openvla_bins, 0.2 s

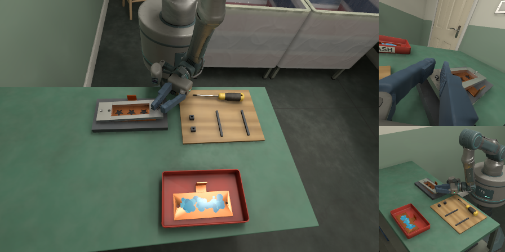R -112 -67 660, -50 74 -44, -86 -48 18, 16. Base. Camera 604, 11 -52 -85

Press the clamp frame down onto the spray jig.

127 129 130 128 128 128 46 128 128 128
